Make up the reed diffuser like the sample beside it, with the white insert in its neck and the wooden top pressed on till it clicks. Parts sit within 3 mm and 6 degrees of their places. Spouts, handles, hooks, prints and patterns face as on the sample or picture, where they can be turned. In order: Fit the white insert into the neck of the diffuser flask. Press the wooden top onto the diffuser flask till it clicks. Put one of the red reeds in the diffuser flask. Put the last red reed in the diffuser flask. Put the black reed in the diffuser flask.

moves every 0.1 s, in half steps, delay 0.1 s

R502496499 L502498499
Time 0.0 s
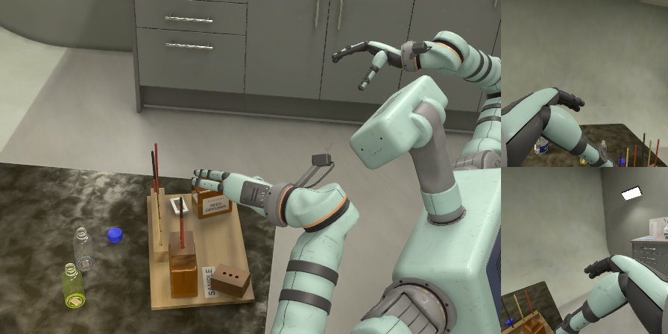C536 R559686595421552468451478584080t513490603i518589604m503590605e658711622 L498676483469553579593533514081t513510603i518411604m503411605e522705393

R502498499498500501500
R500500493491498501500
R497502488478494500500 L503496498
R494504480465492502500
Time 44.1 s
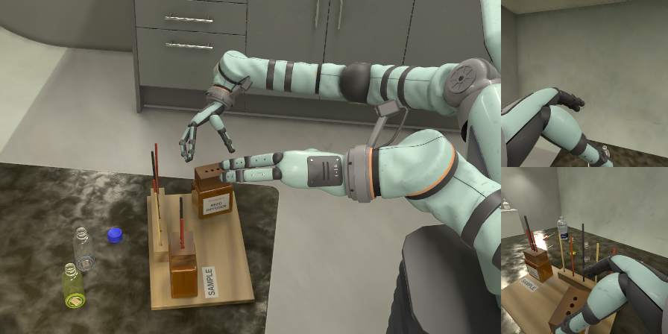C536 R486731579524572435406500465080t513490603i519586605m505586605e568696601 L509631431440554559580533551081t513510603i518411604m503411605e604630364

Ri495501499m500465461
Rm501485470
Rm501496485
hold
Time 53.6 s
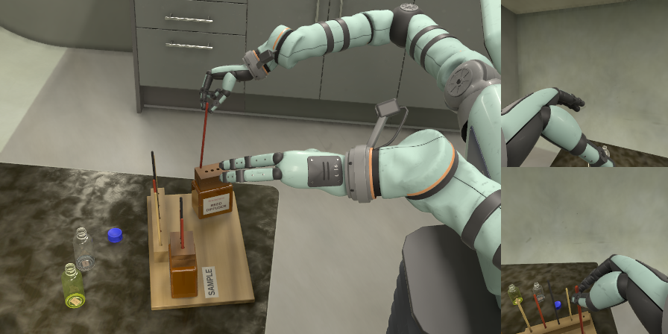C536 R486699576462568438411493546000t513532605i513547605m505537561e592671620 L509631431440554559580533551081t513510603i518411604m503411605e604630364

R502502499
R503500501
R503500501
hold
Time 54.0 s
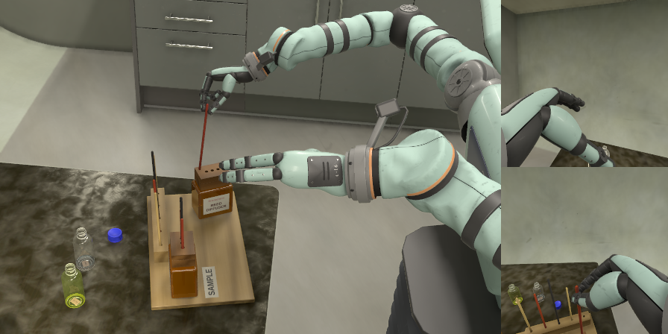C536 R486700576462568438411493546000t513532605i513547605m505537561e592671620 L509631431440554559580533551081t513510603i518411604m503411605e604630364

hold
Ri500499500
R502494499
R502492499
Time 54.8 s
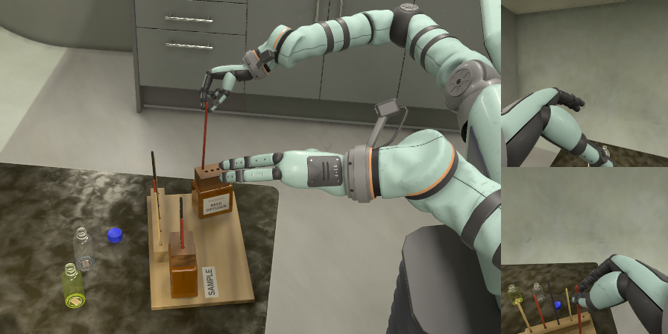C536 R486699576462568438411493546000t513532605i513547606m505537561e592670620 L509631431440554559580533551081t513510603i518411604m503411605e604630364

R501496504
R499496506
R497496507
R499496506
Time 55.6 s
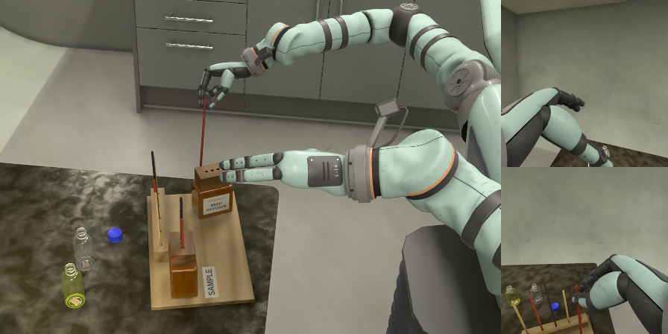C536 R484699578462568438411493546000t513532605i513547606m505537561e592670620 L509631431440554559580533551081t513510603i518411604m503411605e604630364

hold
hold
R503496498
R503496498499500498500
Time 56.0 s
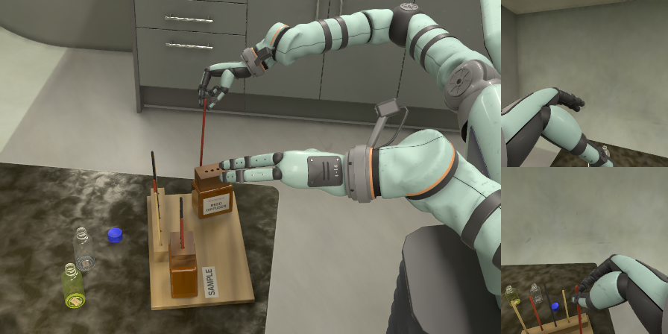C536 R485699578462568438411493546000t513532605i513547606m505537561e592670620 L509631431440554559580533551081t513510603i518411604m503411605e604630364

R504496495
R504498495498500497500
R505498494498500497500
R504498492498500497500
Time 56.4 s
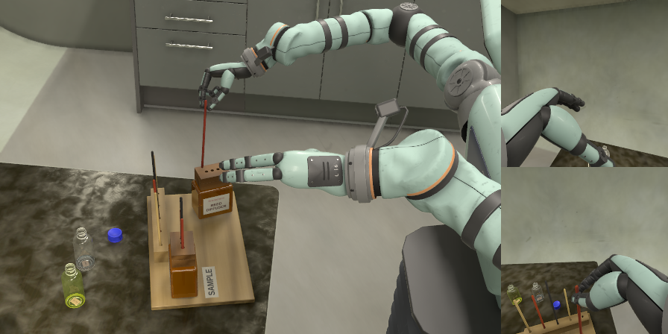C536 R485699577464568437411495546000t513532605i513547606m505537561e591670620 L509631431440554559580533551081t513510603i518411604m503411605e604630364

R503498493498500497500
R504496495498500497500
R505496497498500497500
hold
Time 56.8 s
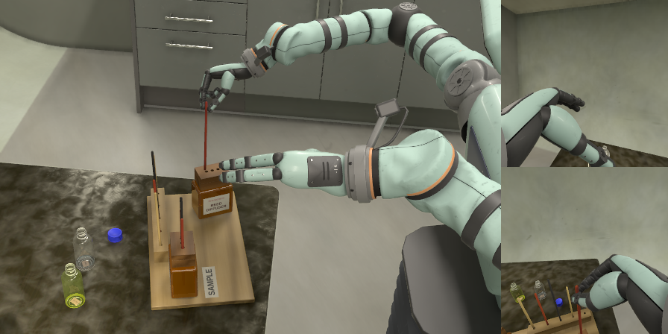C536 R485699576465568436411498546000t513532605i513547606m505537561e591670620 L509631431440554559580533551081t513510603i518411604m503411605e604630364

R503498498
hold
R502500499
R502500499
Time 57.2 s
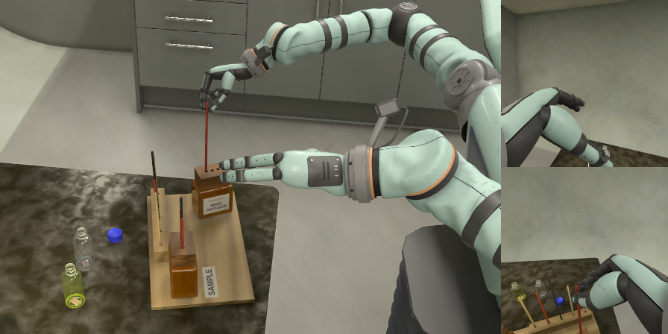C536 R486699576466568435411499546000t513532605i513547606m505537561e591670620 L509631431440554559580533551081t513510603i518411604m503411605e604630364

R502502499
hold
R502500499
hold
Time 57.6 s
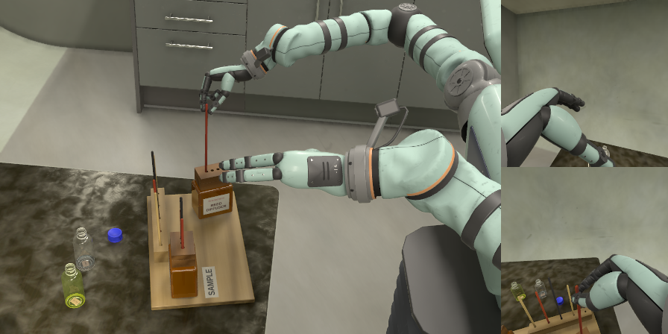C536 R485700576466568435411499546000t513532605i513547606m505537561e591670620 L509631431440554559580533551081t513510603i518411604m503411605e604630364

hold
hold
R504504499
R504510499
R502518499
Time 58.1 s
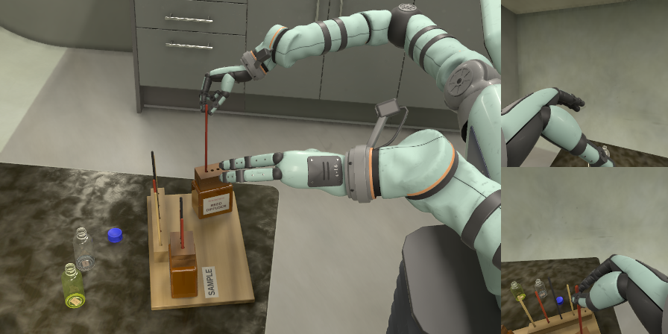C536 R486701576466568435411499546000t513532605i513547606m505537561e591671620 L509631431440554559580533551081t513510603i518411604m503411605e604630364

R502524499
R502532499
R503540501
R503544501
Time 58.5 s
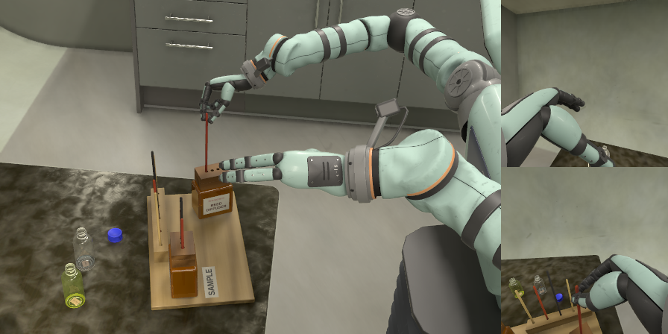C536 R486707576466568435411499546000t513532605i513547606m505537561e591674620 L509631431440554559580533551081t513510603i518411604m503411605e604630364

R502544499
R502542499
R502540499
R502534499500500500500
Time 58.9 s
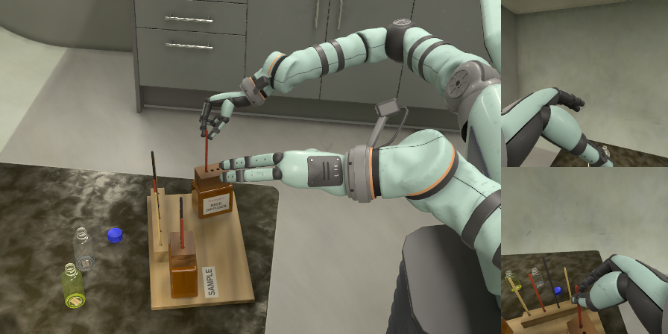C536 R486718576466568435411499546000t513532605i513547606m505537561e591681619 L509631431440554559580533551081t513510603i518411604m503411605e604630364

R502526499
R503518501
R503512501
R502506499
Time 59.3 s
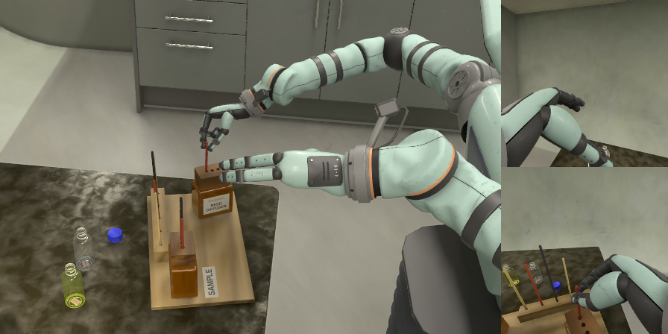C536 R486724576466568435411499546000t513532605i513547606m505537561e590684618 L509631431440554559580533551081t513510603i518411604m503411605e604630364

R502502499
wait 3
Rt500501500i500499500
Rt500499500i500501500
Rt500498500i500502500
Rt500497500i500502500
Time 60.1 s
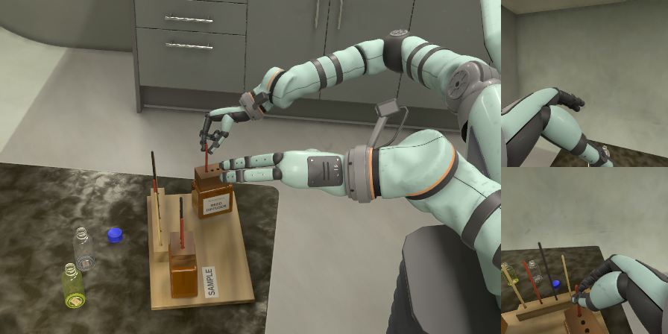C536 R485725576466568435411499546000t513531605i513548606m505537561e590685618 L509631431440554559580533551081t513510603i518411604m503411605e604630364

Rt500497500i499503500
Rt500493500i499506500m500500501
Rt500495500
Rm500500501
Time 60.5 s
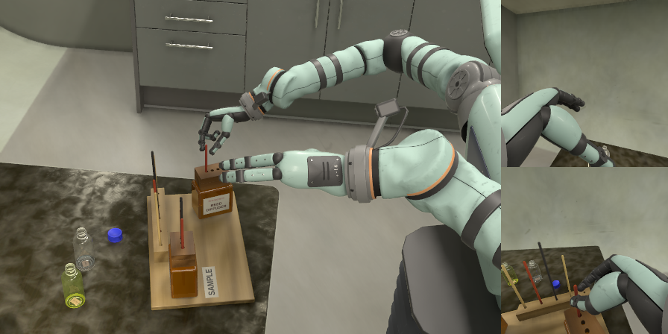C536 R485725576466568435411499546007t513525605i513553606m505537562e590685618 L509631431440554559580533551081t513510603i518411604m503411605e604630364

hold
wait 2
R503496501
R506490505
R510482510
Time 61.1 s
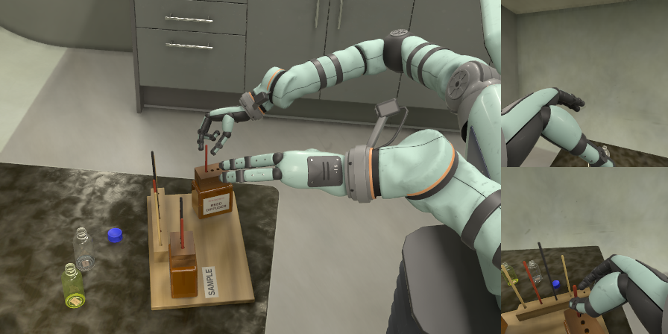C536 R486724576466568435411499546008t513524605i513554606m505537562e591684618 L509631431440554559580533551081t513510603i518411604m503411605e604630364

R511474512
R510470508500502500500
R508466490502508499500
R503464472501516497500
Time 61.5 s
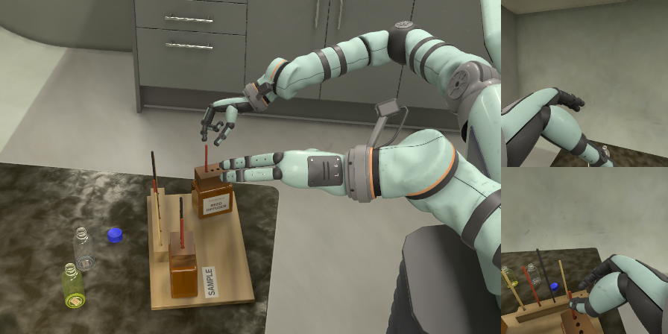C536 R487719577464568436412499548008t513524605i513554606m505537562e593680619 L509631431440554559580533551081t513510603i518411604m503411605e604630364

R494466456502524499500
R490468446502530499500
R482474442503534498500
R478482440503538498500
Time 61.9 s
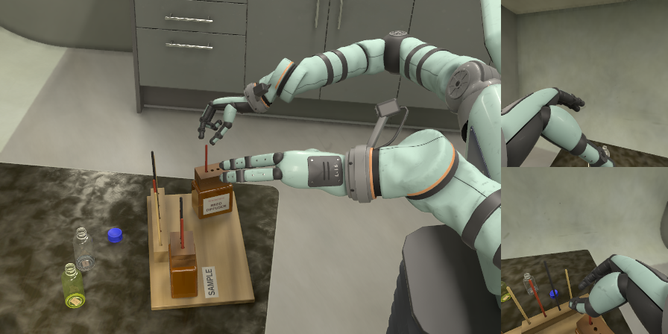C536 R485713568455570444422500563008t513524605i513554606m505537562e589685617 L509631431440554559580533551081t513510603i518411604m503411605e604630364

R471492440503538501500
R468500442504538499500
R465510449503538498500e421540423
R461518454503538498500e428538416
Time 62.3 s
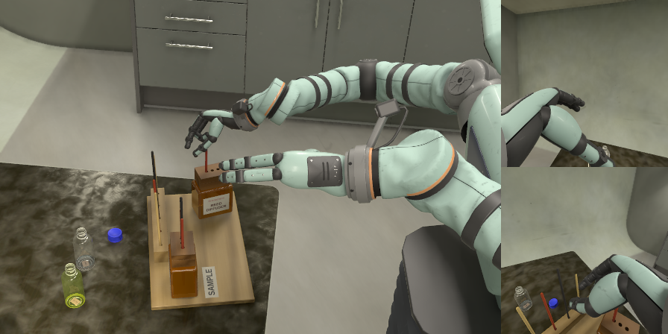C536 R478713556442571461443499582008t513524605i513554606m505537562e573696605 L509631431440554559580533551081t513510603i518411604m503411605e604630364

R460526462504534499500e443552406
R461534468504530499500e458558403
R464536476502522499500e473546417
R467536484502514499500e483532436
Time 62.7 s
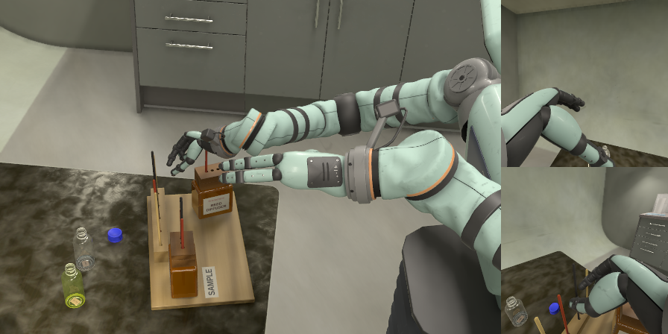C536 R467720548435573478466497594008t513524605i513554606m505537562e559709582 L509631431440554559580533551081t513510603i518411604m503411605e604630364

R473532492e491520455
R481526496
R484518498
R490514500
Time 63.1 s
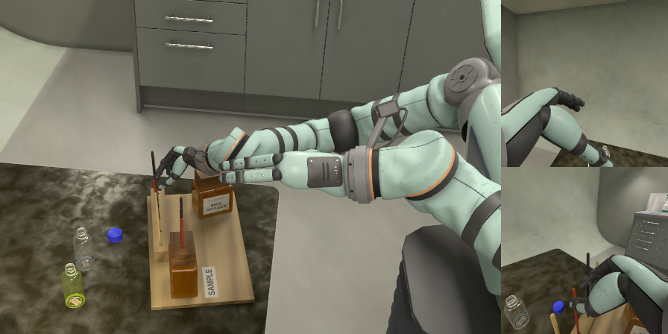C536 R462726546435573481469497595008t513524605i513554606m505537562e557711575 L509631431440554559580533551081t513510603i518411604m503411605e604630364

R496506501
hold
hold
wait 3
R502498503
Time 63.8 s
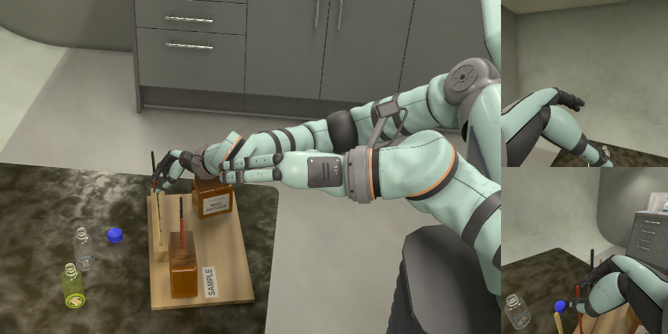C536 R461727546435573481468497595008t513524605i513554606m505537562e557711574 L509631431440554559580533551081t513510603i518411604m503411605e604630364

hold
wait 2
Rt500507500i501494500
hold
Ri501494500
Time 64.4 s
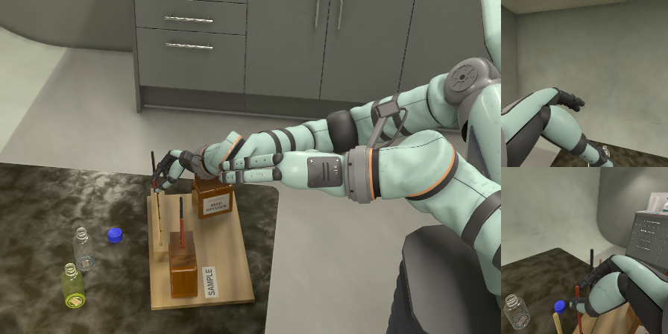C536 R461728546435573481468497595004t513527605i513552606m505537562e557711575 L509631431440554559580533551081t513510603i518411604m503411605e604630364

Rt500503499i500497499
hold
Rt500501500i500499500
hold
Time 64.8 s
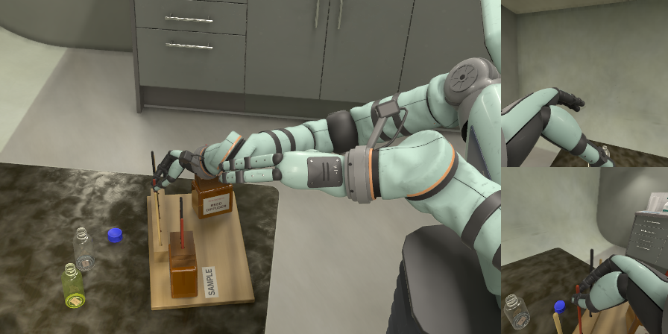C536 R461728546435573481468497595000t513531604i513548605m505537562e557711575 L509631431440554559580533551081t513510603i518411604m503411605e604630364

Rt500501500i500499500
Rt500502499i500497499m500500499
R501492502
R501484502
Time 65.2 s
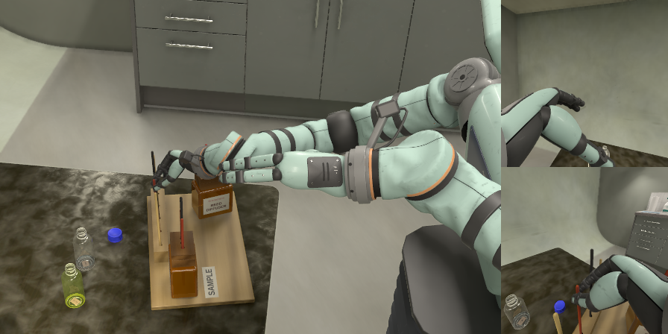C536 R461727546435573481468497595000t513532604i513547605m505537562e557711575 L509631431440554559580533551081t513510603i518411604m503411605e604630364

R503474501t500502500m500500499
R502466499
R503462501
R504462502
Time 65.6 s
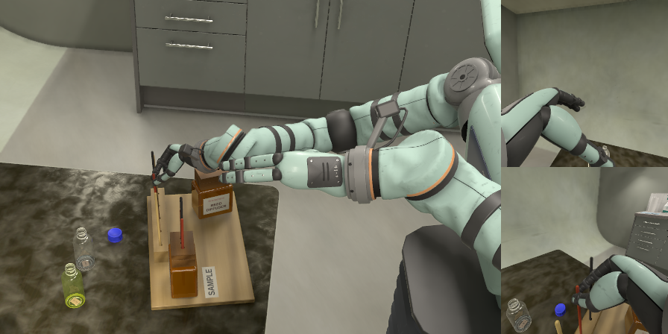C536 R461722546435573481468497595000t513532605i513547605m505537561e556710574 L509631431440554559580533551081t513510603i518411604m503411605e604630364

R512464507i500499500
R526466509498498501500e507498517
R541466518498494501500e518502534
R555464528498490501500
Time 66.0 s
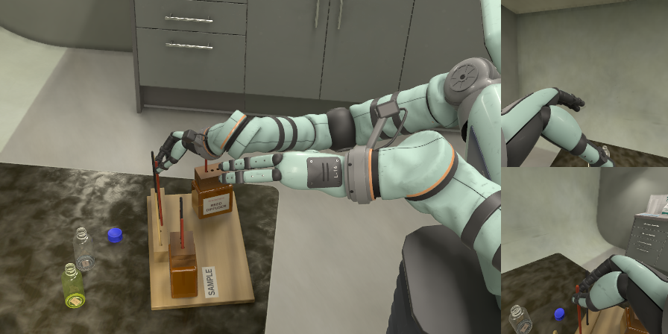C536 R465715547435573479467497594000t513532605i513547606m505537560e558710578 L509631431440554560580533551081t513510603i518411604m503411605e604630364

R564460537498488501500
R568456543498486501500
R569456548498484504500e552494569
R565458553497482502500m500500501e558484574
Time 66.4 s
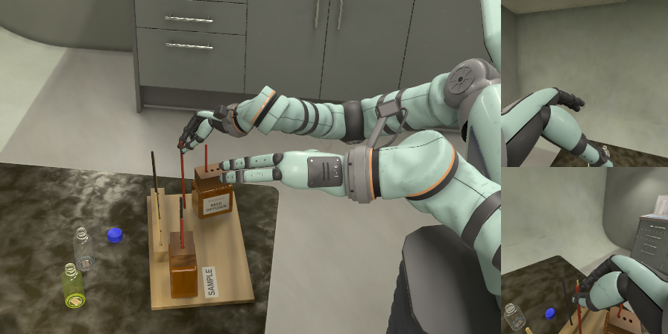C536 R478706555436571472458498591000t513532605i513547606m505537560e568711591 L509631431440554560580533551081t513510603i518411604m503411605e604630364

R557462556498484501500e558480567
R548466557498486501500t500501500
R538472552498488501500
R529478546500492500500
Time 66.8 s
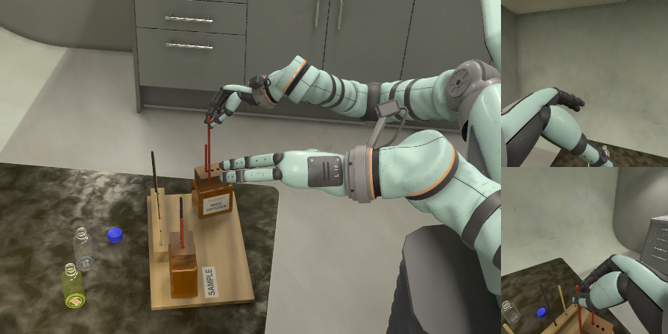C536 R490699567438570464448499585000t513532605i513547606m505537561e580706604 L509631431440554560580533551081t513510603i518411604m503411605e604630364

R519486535500496500500
R512494528
R506502520
R503506512
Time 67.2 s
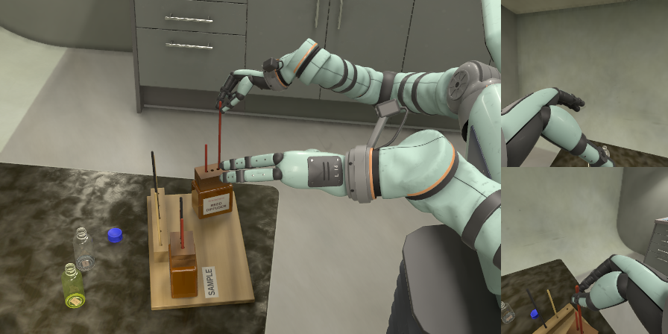C536 R493697574439570462445499584000t513532605i513547606m505537561e586705608 L509631431440554559580533551081t513510603i518411604m503411605e604630364

R502504506
R501502502
R502500499
hold
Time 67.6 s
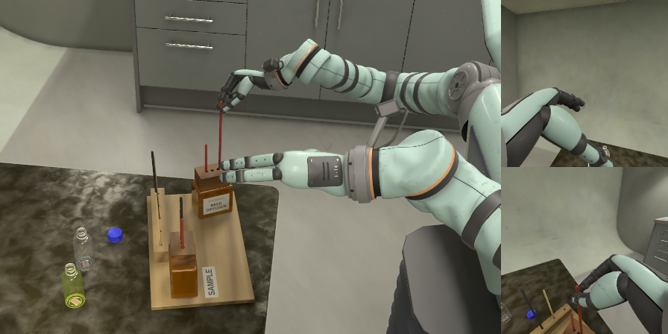C536 R493698575439570462446499584000t513532605i513547606m505537561e587705608 L509631431440554559580533551081t513510603i518411604m503411605e604630364

hold
hold
hold
hold
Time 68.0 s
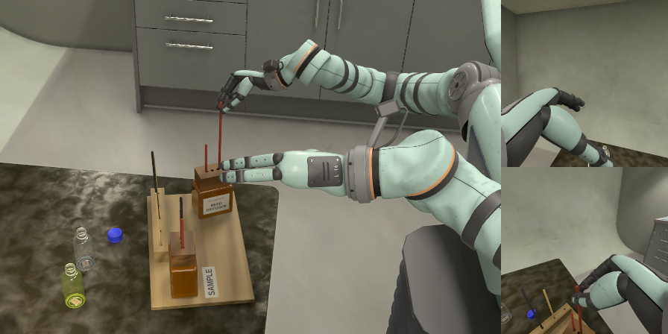C536 R493698575439570462446499584000t513532605i513547606m505537561e587706608 L509631431440554559580533551081t513510603i518411604m503411605e604630364

R502498499
hold
R502496499
hold
hold
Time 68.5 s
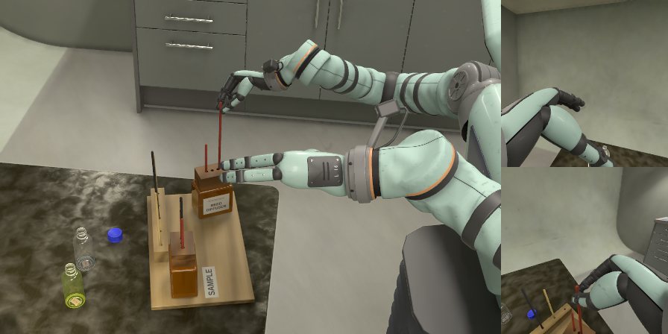C536 R493698575439570462446499584000t513532605i513547606m505537561e587706608 L509631431440554559580533551081t513510603i518411604m503411605e604630364

hold
R501498502
R501498504497500499500
R502498506
R500498507
R498498508497500499500
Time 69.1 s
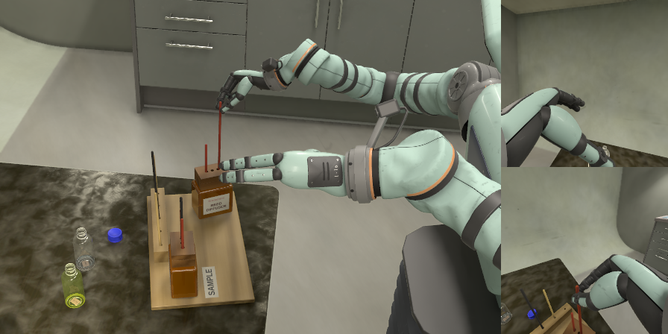C536 R493698576440570461446500584000t513532605i513547606m505537561e587706608 L509631431440554559580533551081t513510603i518411604m503411605e604630364

R498498508
R499498506
hold
R501496502
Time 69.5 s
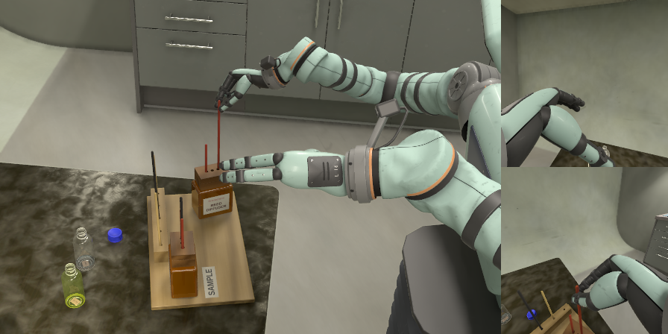C536 R492699578440569460446501584000t513532605i513547606m505537561e587705608 L509631431440554559580533551081t513510603i518411604m503411605e604630364

hold
R503498501499500498500
hold
hold
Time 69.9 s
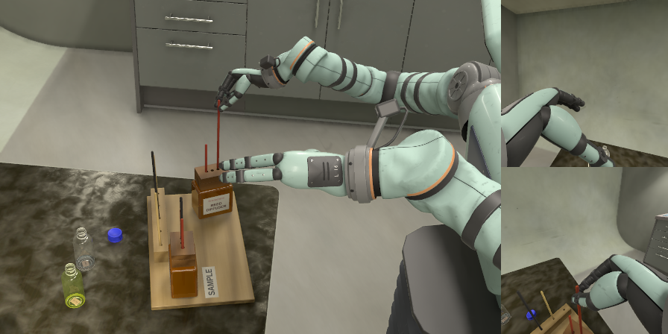C536 R492699578440570460446502584000t513532605i513547606m505537561e587705608 L509631431440554559580533551081t513510603i518411604m503411605e604630364

hold
hold
hold
hold
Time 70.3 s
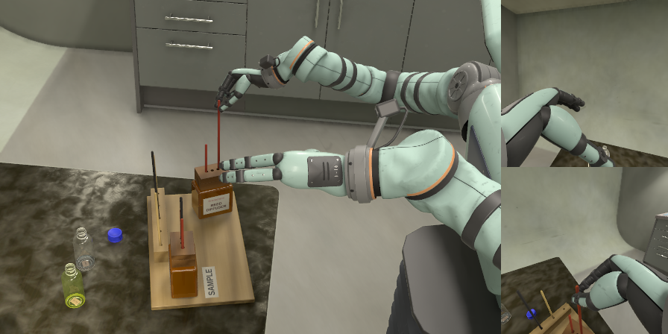C536 R492699578440570460446502584000t513532605i513547606m505537561e587705609 L509631431440554559580533551081t513510603i518411604m503411605e604630364

R502498499501500502500
hold
hold
R503500501
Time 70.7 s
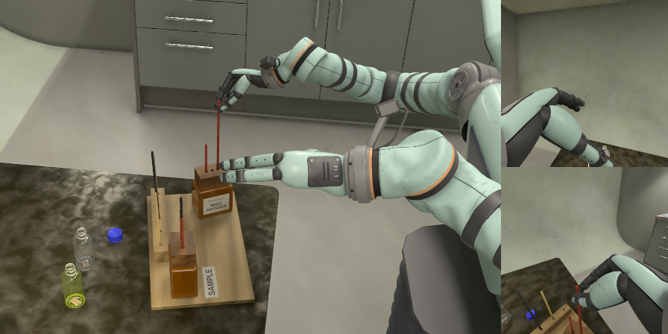C536 R492699578440569460446501584000t513532605i513547606m505537561e587705608 L509631431440554559580533551081t513510603i518411604m503411605e604630364

R503502501
hold
R502500499
R502502499
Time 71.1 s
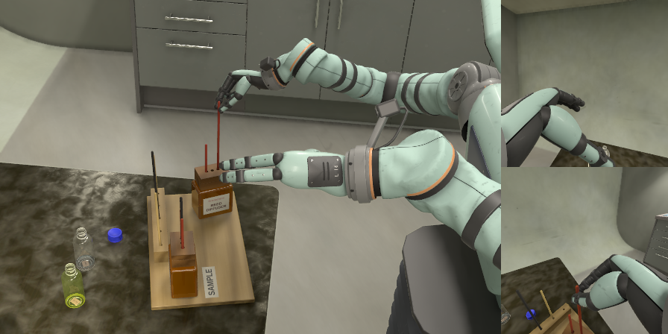C536 R492700578440569460446501584000t513532605i513547606m505537561e588706608 L509631431440554559580533551081t513510603i518411604m503411605e604630364

hold
hold
hold
R503502501
R503510501
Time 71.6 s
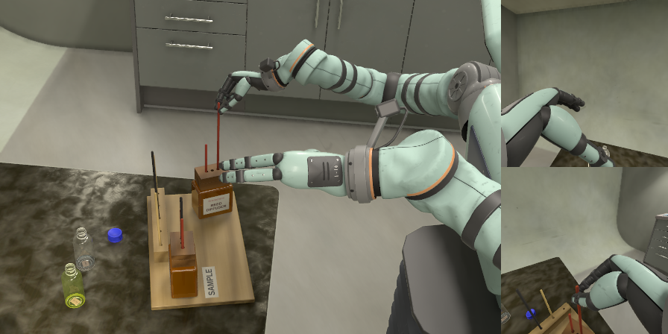C536 R492700578440569460446501584000t513532605i513547606m505537561e588706608 L509631431440554559580533551081t513510603i518411604m503411605e604630364

R503518501
R503524501
R503532501
R502540499
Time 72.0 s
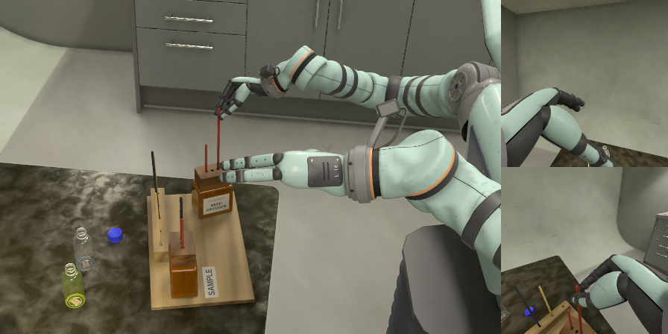C536 R492704578440569460446501584000t513532605i513547606m505537561e590708608 L509631431440554559580533551081t513510603i518411604m503411605e604630364

R502544499
R503546501
R502542499
R502540499
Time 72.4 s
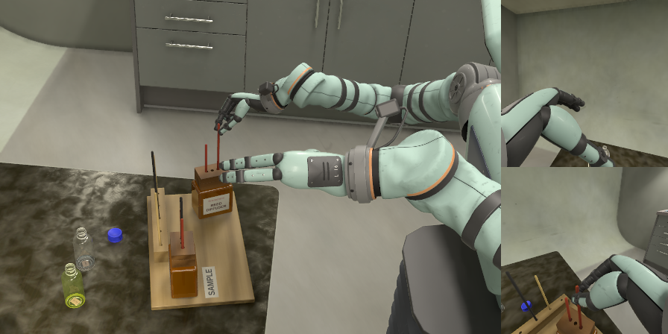C536 R492716578440569460446501584000t513532605i513547606m505537561e594714605 L509631431440554559580533551081t513510603i518411604m503411605e604630364

R503534501
R503528501
R502518499
R503512501
